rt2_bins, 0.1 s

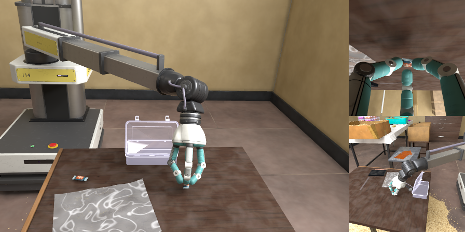R 902 601 47, 52 -9 -85, 53 81 24, 14, tips 0 -17 146, 13 10 146, -11 6 145. Camera 1548 472 529, -90 12 -41, 11 99 5

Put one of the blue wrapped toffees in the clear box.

0 115 138 129 130 126 129 236 128 128 128 128 128 128 128 128 128
